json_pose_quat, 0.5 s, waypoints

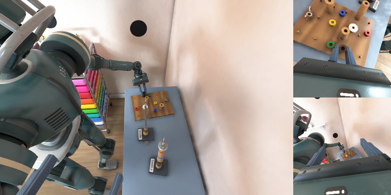R 318 -230 1358, 13 99 -7, 99 -13 0, 110. L 329 460 760, 33 -61 -72, -87 -48 1, 21. Camera 427 -281 1626, -7 63 -77, 99 11 0
{"right": {"position": [0.318, -0.230, 1.358], "rotation": [0.448, -0.551, -0.481, -0.514], "gripper": 0.110}, "left": {"position": [0.329, 0.460, 0.760], "rotation": [0.194, 0.800, -0.469, 0.319], "gripper": 0.021}}

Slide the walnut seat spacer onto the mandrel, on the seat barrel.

{"right": {"rotation": [0.449, -0.550, -0.482, -0.514]}, "left": {"position": [0.332, 0.440, 0.829], "rotation": [0.194, 0.799, -0.472, 0.318], "gripper": 0.000}}
